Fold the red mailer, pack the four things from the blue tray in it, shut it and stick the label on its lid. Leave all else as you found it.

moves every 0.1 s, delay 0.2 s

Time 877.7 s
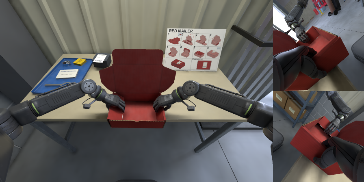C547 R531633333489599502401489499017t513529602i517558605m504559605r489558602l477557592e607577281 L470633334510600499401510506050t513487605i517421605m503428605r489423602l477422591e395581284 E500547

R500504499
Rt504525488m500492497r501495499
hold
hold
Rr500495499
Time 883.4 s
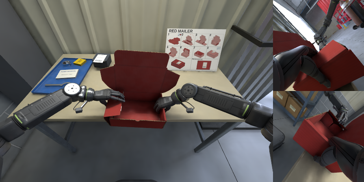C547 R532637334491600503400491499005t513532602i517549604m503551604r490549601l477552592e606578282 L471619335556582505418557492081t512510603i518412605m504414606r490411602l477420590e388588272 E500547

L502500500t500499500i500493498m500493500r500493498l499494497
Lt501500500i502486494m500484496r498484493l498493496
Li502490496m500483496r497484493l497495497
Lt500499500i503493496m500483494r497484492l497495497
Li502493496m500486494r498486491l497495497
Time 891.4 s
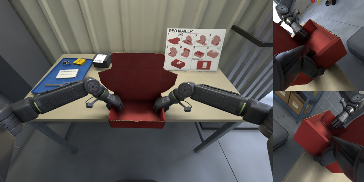C547 R532637334501600502400501500005t513532603i517549604m504550603r490549601l477552592e605576284 L469634334495600500400495501018t512477603i518447603m503447604r490446603l477445592e396579286 E500547

L496499499500500487500t504474490i499514495m501515494r500507497l500503500
L497499499500499489500t504473488i500516494m501517493r500508497l500504500
L498499499500499492500t504473488i500516494m500517492r501507498l501503499
Lt504472488i500516494r501506498l501503499
hold
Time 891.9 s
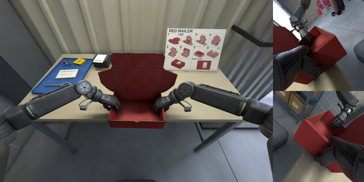C547 R531637333501600502400501500005t513532603i517549604m504550603r490549601l477552592e605576284 L467633333515599499401515501011t512473602i517450604m504449606r489449602l476449592e392582280 E500547

Lt505471486i499515493m504515492r500506498
hold
L501500500
L501502500500500502500t503477490i499512495m497513493r501505498l500502500
L501504500500500504500t502480492i499509496m496512494
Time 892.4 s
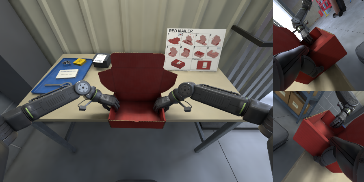C547 R532637333501600502400501500005t513532603i517549604m504550603r490549601l477552592e605576284 L467633333517599500401517501008t513472602i517451604m507451605r489450602l477450592e392583279 E500547

Rt503516493m500498500 L501506500500500506500t502483494i500508497m498511495
L501508501500499507500t503484495i501507497m501510495r500504499l500502499
L501510501500499506500t503486496i500506498r500503499
L500512500t502487496i500504498m500508496
L500512499e502501502
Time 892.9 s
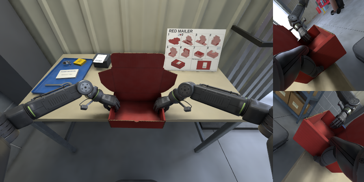C547 R531638334501600502400501500005t514532603i517549604m504550604r490549601l477552592e604576285 L467634334510600500400510501006t513472603i518453603m504453604r490452602l477451591e393582281 E500547

L500512499500500500500t501487496i500503499m500507497
L500511499500500499500t501488496
L500510499
Li500502499l500499501
Lt502485494m500503499
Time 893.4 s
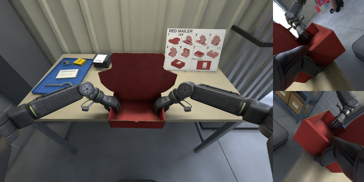C547 R531637334501600502400501500005t514532603i517549604m504550604r490549601l477552592e605576285 L467637334509600501400509501006t513472603i517453603m504454603r490453601l477452591e393582282 E500547

Lt502485495
Ll501501500
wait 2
Lt501490497i500501500m500502499
L500509499498500498500t500497499m500501500r500501500
L499510499498500497500t500501500i500499500m500499500r500499500l500499500
L498510499498499497500l500498500
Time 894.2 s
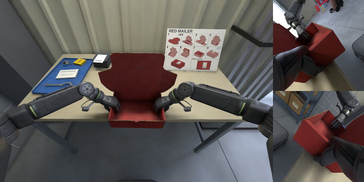C547 R531637334501600502400501500005t514532603i517549604m504550604r490549601l477552592e604576285 L467637335508600501400508501006t513472603i518453603m503454604r490453601l477452592e393582282 E500547

L498511499498499497500
L497511499498499496500
L496512499498500496500
L496513498497500496500
L496513498497499496500t500496499
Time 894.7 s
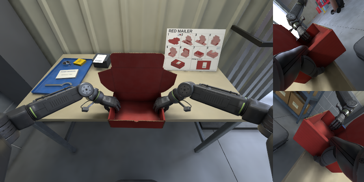C547 R531637334501600502400501499005t514532603i517549604m504550604r490550602l477552592e604576285 L467637335512599502401512501011t513475603i518452603m503452604r490452601l476450592e393583281 E500547

Lm500502500
Lt500495499i500501500l501500500
Lt500494499m500502499
hold
Lt500493498i500502499
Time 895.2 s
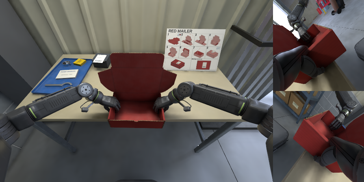C547 R531637334501600502400501499005t514532602i517549604m504550604r490550602l477552592e603576285 L467637335514599502401514501011t513476603i518452603m503452605r489452601l476450592e392584281 E500547

Lt500493499i500497501m500501500r500502501l501501500
L496510498497500498500t501481495i500503500m500504499
L496507498t503470487i499509497m501507497l501501500
L497505499497499499500t504468484i499512495m501508496r501505498
L498502499t504468484i499511495m501508496r501505498l501502500
L499499498498499498500m500507497l501502500
L499497498r500503499
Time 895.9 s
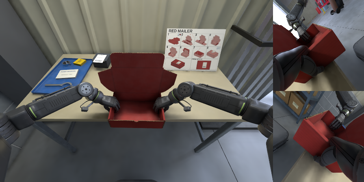C547 R531637334501600502400501499005t514532602i517549604m504550604r490550602l477552592e604576285 L467637335511599501401511502005t513472603i517455602m504455603r490454602l476452592e393583281 E500547

L500497499
L500497499i501510495m501508496
Ll501502499
hold
L500499499499499498500l501501500
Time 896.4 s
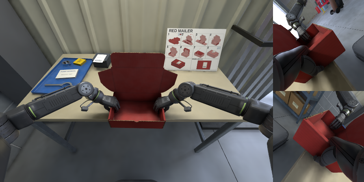C547 R531637333501600502400501499005t514532603i517549604m504550604r490550602l477552592e605576284 L467636334510599501401510502004t513472604i517455603m503455604r490455602l476453592e393582281 E500547

Li498509496
hold
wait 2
L500501499499499499500
Rt503516494m499497498 L500504499499499501500
L500506500499499502500
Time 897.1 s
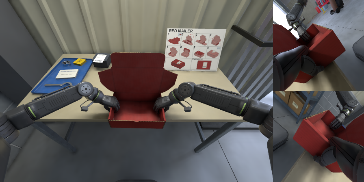C547 R531637333500600502400500499005t514532603i517549604m504550604r490550602l477552592e605576284 L467636334511599501401511502004t513472604i517455603m505455604r490455602l476454592e393582281 E500547

L500507500499499502500i500510495
Rm500498499 L501509499499499502500
L501510499498499502500i499510495
L500510499498500502500
L500510499
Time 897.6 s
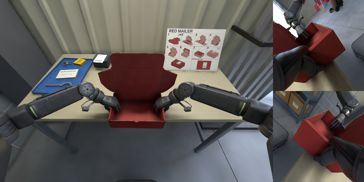C547 R531637334501600502400501499005t514532603i517549604m503550603r490550602l477552592e604576285 L467637334507600502400507501004t513472604i519456603m505455604r490455602l476454592e393582282 E500547

hold
hold
Lt503472486i500508496m499506497
L500511499498499500500t503476489i500506498m499505498
Lt502479491i500504498m499504498r500502499
L500512499498499499500t502481493i500503499m500503499
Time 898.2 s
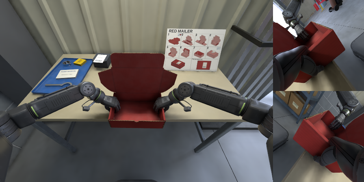C547 R532637334501600502400501499005t514532603i517549604m503550603r490550602l477552592e604576285 L467637335506600501400506502004t513472604i517455602m504455604r490455602l476454592e394582283 E500547

L500513499t502483494i500502499
Lt501484494r500501500
L500514499498500499500t501485495i500501500m500502499
hold
Lt501486495
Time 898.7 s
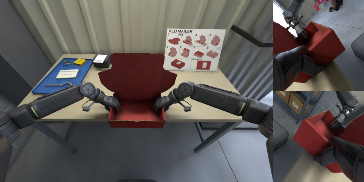C547 R531637334501600502400501499005t514532603i517549604m503550603r490550602l477552592e604576285 L467637335506600502400506501005t513472604i517455603m503455604r489455602l476454592e394583283 E500547

Li500501500
Lt501486496
hold
hold
hold
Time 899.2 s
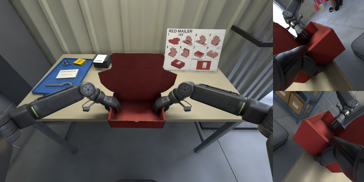C547 R531637334501600502400501499005t513532603i517549604m503550603r490550602l477552592e604576285 L467638335506600502400506502006t513473604i517455603m503455604r489455602l476454592e394583283 E500547

L500500501500500500500
hold
Lr500502499
Lt501487496m501503499
hold
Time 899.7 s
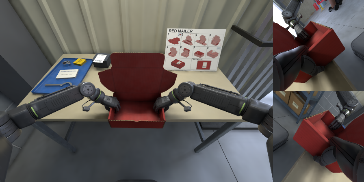C547 R531637334501600502400501499005t514532603i517549604m503550603r490550602l477552592e604576285 L467637335505600502400505502006t513472604i517454604m503454604r489454602l476454592e394582282 E500547

Rt502516493m500499500 L500500499500500500500r501502499
hold
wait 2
L501501499t500491497m500502499r500501499
L500507499498499498500t500497500i500501500m500501500r500501500
L500513498497499497500t500501500i500499500m500499500r500499500l500499500
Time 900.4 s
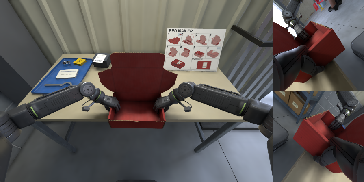C547 R531637333501600502400501499005t514532603i517549604m503550604r490550602l477552592e605576284 L467637334505600502400505502006t513472604i517454604m504454605r490454602l476454592e394582282 E500547

L499513498t500501500i500498500m500498500r500498500l500498500
R500500500500500500500 L499500500500500500500t500501499i500497500m500497500r500497500l500497500
L499499499499500500500i500499500
hold
hold
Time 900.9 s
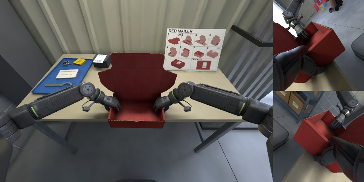C547 R531637334502600502400502499005t514532603i517549604m503550604r490550602l477552592e604576285 L467637334506600502400506502011t513476604i517452604m504452605r490452602l476452592e394583282 E500547

L499501499
Rt501516493m501497499
L499502499499499500500
R500501499500501501500 L499504498499499499500
R500501498499501502500 L499506498
R500502498499502502500 L498508498500500499500
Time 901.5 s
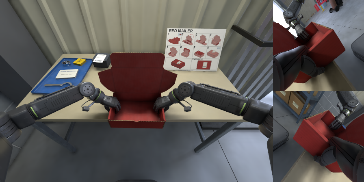C547 R531637333501600502400501499005t513532603i517549605m503550604r490550602l477552592e604576284 L467637334507600501400507501012t513476604i517452604m504451605r490451602l476451592e393583281 E500547

R500502498499502502500 L498510499t501499500
R500503498499502502500 L498511499500500500500
R500503498 L498513498500500500500
R500503498499501502500
hold
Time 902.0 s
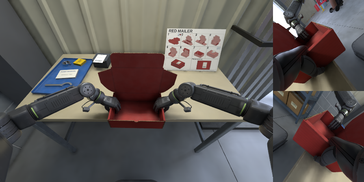C547 R531637334500600501400500502005t513532603i517549604m504550604r490550602l477552592e605576284 L467638334507600502400507502012t514476604i517452604m504451605r490451602l475451592e393583282 E500547

Lt500498500
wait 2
Rt504516493i500492497 Li501495502m500499501l502501500
Lt499499500i501500502m500504501r500505500l502505500
Lt499500500
L498512498i500503501m500504500r500505500
L497512498499500501500i500504500m500505500r500503500
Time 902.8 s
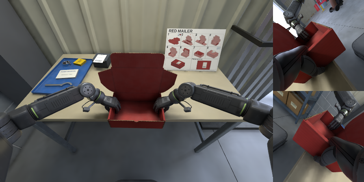C547 R531637334499600501400499502005t513532603i517549604m504550604r490550602l477552592e605576284 L467638335508600503400508502012t513476604i517452605m504452605r490453602l476454592e393583282 E500547

L497511498i500505500
L497511498499500502500t500493499i500502499m500500499
Lt501484496i500506497m500502498r500503499
Lt502476492i500511495m500504497r501504498l501501499
Lt502475490i499513494
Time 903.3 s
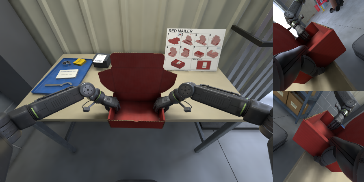C547 R531637334499600501400499502005t513532603i518549604m504550604r490550602l477552592e605576284 L467637335508600502400508501009t513477605i517454606m504456605r489457603l477456592e393583282 E500547

Lt502475490i499514494m500505498
L498510498499500501500i499510496l501500500
hold
hold
R501502498499501503500t503513495i500494498m500498499r500499500
R501500498t501504499i500498500m500499500
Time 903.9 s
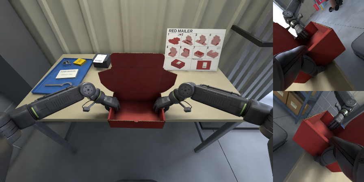C547 R531637334499600501400499502005t513532603i518549604m504550604r490550602l477552592e605576284 L467638335506600502400506502004t513474604i518458604m503457604r490457602l477455592e394583282 E500547

R501498498499501504500t500499500i500501500m500501500r500501500
R501497498499501504500t500499500i500501500m500501500r500501500l500502500
R502496499499500505500t500498500i500502500m500502500r500502500l500503500
R501496499500500504500t500498500i500502500m500503500r500503500l500504500
R501495500500500504500t500493501i500506500m500506500r500505500l500507500
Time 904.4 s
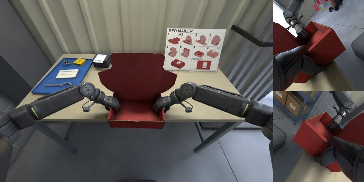C547 R531636333496600500400496502008t513530603i518551605m503551604r489551602l477553592e606577283 L467638334506600502400506502004t513474604i518458604m503457604r490457602l477455592e393583282 E500547

R501495500t500490501i500509500m500508500r500508500l500508500
R500497500500500502500t500491501i500508500
Ri500504500
Rt500497500
Rr500501500
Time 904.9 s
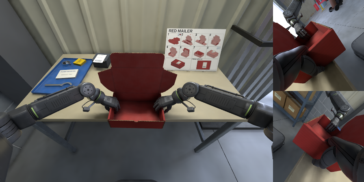C547 R532635333491600500400491502027t513520604i518561605m503560605r489560602l477562592e607577281 L467638334506600502400506502004t513474604i518458604m503457604r490457602l477456592e393583282 E500547

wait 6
L498506498t501487496i499505498m500502499r500502499
L497502498t500499500i500501500m500501500r500501500l500500501
R499500500 L497498498t500501500i500499500m500499500r500499500l500499500
L498495498t500502500i500499500m500498500r500498500l500498500
L499491498t500502499i500498499m500498499r500497500l500497499
L499489498t500502500i500498500m500497500r500497500l500496500
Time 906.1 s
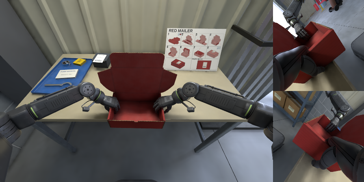C547 R532635333491600500400491502030t513519604i518561605m503561605r489561602l477563592e607577281 L467637334506600502400506502007t513476605i518456605m503456605r490456603l476455592e393583281 E500547

L500492499t500504500i500491500m500492500r500491500l500492500
Lt500502500
Lt500499500m500494500l500493500
Lt500497500
hold
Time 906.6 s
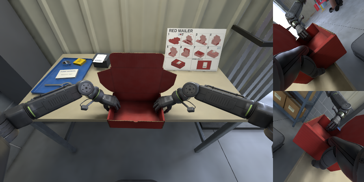C547 R532635332491600500400491502030t513519604i518561605m503561605r489561602l477563592e607577281 L467634333506600501400506501019t513480604i518449605m503448605r490448603l476447592e392582281 E500547

Li500499500l501499500
Lt500499500
L499499498
hold
hold
hold
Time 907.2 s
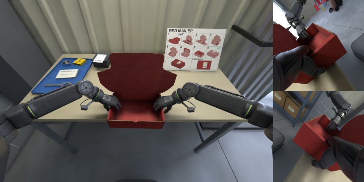C547 R532635332491600500400491502030t513519604i518561605m503561605r489561602l477563592e607577281 L467634333506600501400506501019t513477604i518446605m503446605r490445603l477443592e392582281 E500547

Lt500497500i500501500m500502500r500504500l500503500
Lt500495500i500503500m500504500r500506499l500505500
Lr500506499
Lt500501500i500504501m500504501r500506500l500505500
Li500504501m500504501r500505500l500505500
Li500505500m500504500r500499500l500505500
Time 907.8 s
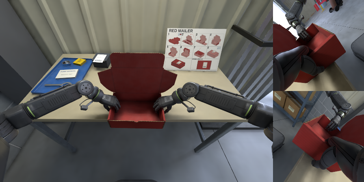C547 R532635332491600500400491502030t513519604i518561605m503561605r489561602l477563592e607577281 L466634333506600501400506501012t513473605i518448605m503449605r489451602l477448592e392581280 E500547

Li500507500m500506500r500498500l500505500
Li500507500m500506500l500504500
Lt500495499i500503499m500501499r500501500l500504500
Lt501486496i499505496m501502497r500502499
Lt502478493i499507496m501503497r500503499
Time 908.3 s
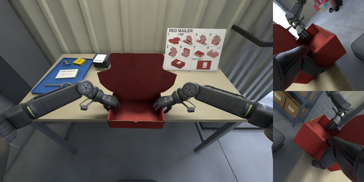C547 R532635332491600500400491502030t513519604i518561605m503561605r489561602l477563592e607577281 L466634333506600501400506501008t513476605i518456606m503456606r489451603l477455592e392582280 E500547

Lt502477491i499509494m500505497r500503499l501502499
Li499511495m500506498l501503499
Lt502480492i499513494
Lm501507497r501502499
Ll502503499
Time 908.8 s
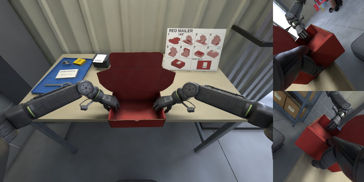C547 R532635332491600500400491502030t513519604i518561605m503561605r489561602l477563592e607577281 L466634333506600501400506502004t513472604i516455605m503455605r489454602l476456592e392582280 E500547

hold
L500499499500500497500
L499499499500500495500
L498499499500499493500t501479492m500506497r499500500
L498499500500499493500
L498499500500499493500
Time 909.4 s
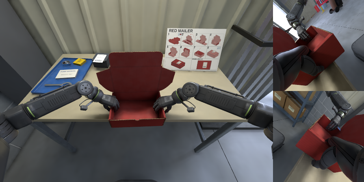C547 R532635332491600500400491502030t513519604i518561605m503561605r489561602l477563592e607577281 L467634333509600501400509502004t513472604i514455605m504456605r490455601l476457592e392582280 E500547

L499499499500500493500
L499498499
L499499499500499497500
hold
hold
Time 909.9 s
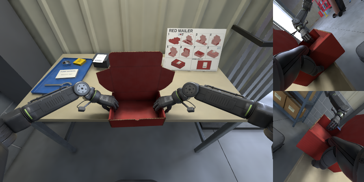C547 R532635332491600500400491502030t513519604i518561605m503561605r489561602l477563592e607577281 L466634333519598501402519502004t513472604i514455605m503455605r489455601l476456592e391584278 E500547

hold
R500500500t500504500i500496500m500496500r500495500 L500500499500500500500t500482493i502512495m500505498r501501500
R500500501 L501502499500500501500t500483494m500504498
R499500502500499501500i500496500r500495500 L501505499500500502500t500484495i502511496
R499500502t500503500i500496500m500496500r500495500 L500506499500499503500t500485495i502510496m501504498
R499500503500499501500t500503500i500496500r500495500 L500509499m501503499l501504499
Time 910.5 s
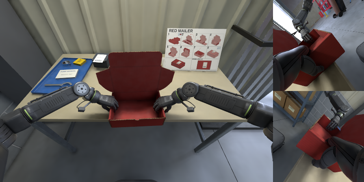C547 R532635333492600500400492502024t513521604i518558605m503558605r489558602l477563592e607577281 L466634333519598501402519502004t513472604i515455605m503455605r490455602l476455592e391584278 E500547

R499500503500499501500i500496500m500496500r500495500 L500511499t499486495i500509496
R499500503t500503500i500495500m500496500r500499500 L500513499i499508497
R499500503500498500500t500503500i500495500 L500512499500500500500i499507497l502504498
R499500504500498500500i500495500m500496500 L499512499t501486496
R499501504t500503500m500496500 L499514498t502485495i500508497m500504498l502502499
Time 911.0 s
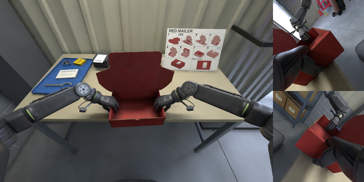C547 R531635335490599500401490500015t513525604i518552605m503553605r489553603l477563592e606578282 L466636334517599501401517501005t512472604i517455605m503455605r490455602l475456592e392585279 E500547

R499501504500499500500t500503500i500500499m500501500 L499516498e502503501
R499501504500499500500t500503500 L499518498
Rt500503500i500501500 L499519498
R499501502500499500500t500499500r500499500
Rt500504498i499497499m500498499
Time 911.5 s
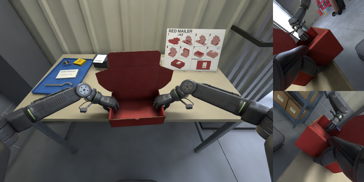C547 R531635337490599500401490498009t513529604i518550605m503551605r489553602l477563592e604578285 L466637335516599502401516501005t512473604i518456605m503456605r490455601l476457592e392584280 E500547

Rt501510497i499493498m500496499r500498499l500499500
Rt501513495i499492497m500496499r500497499
Ri500494498
Ri500494498m500497499r500499500l500498500
Rr500499500
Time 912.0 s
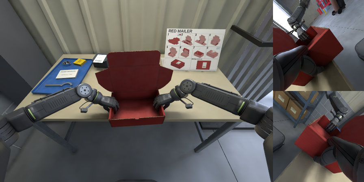C547 R530635337490599500401490497006t513531603i517549605m503550605r489551602l477561592e603579285 L466637335515599502401515501005t512474604i518456605m503457605r490455601l477457592e392584280 E500547

Rt501517494i500491497m500496499r500498499 L498513498t501492498i499503499m500501500l500501500
Rt502518492m500495498r500497499l500499500 L497509498t500501500i500501500m500501500l500501500
Ri499490496l500499500 L497505498499501499500i500499500m500499500r500499500l500499500
Rt502519492 L497501498t500501500i500498500m500498500r500498500
Rm501495498l501499500 L496497498t500501500i500498500m500497500r500497500l501498500
Rr501497499 L497493498500500499500t500502500i500497500m500497500r500496500l500496500
L497481498500497499500t500508500i500488500m500488500r500491500l500487500
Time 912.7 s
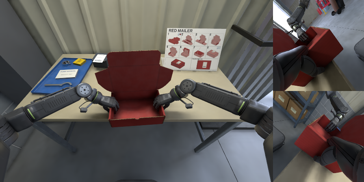C547 R530635336490599500401490496005t513532603i517548605m503550605r489551602l477560592e603578284 L466637334514599502401514502009t512476604i518454605m503455605r490454601l476457592e392584279 E500547

L498465497500491499500t500512500i500485500m500485500r500486501l500482500
L496456496500486499500t500511500i500483500m500486500l500484500
R500499499 L493456495500483498500t500505500i500490500m500490500r500489500l500489500
L490461493500482497500t500501500l501493500
L488465493500482497500
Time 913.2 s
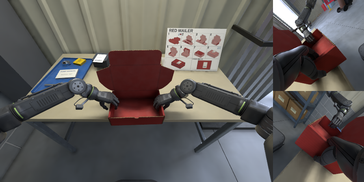C547 R531635336490599500401490497005t513532603i517549605m504550605r490550602l477559592e604578283 L465624333515599503402515489037t512488604i518437605m503439605r490440602l476438592e388579276 E500547

R499499506 L487471498500481499500
R499499517 L487478507498479502500m500499500e491482493
R498500527 L487484516497477504500e497486501
R498500532 L486488520496476505500
R498499534 L486488521496476505500
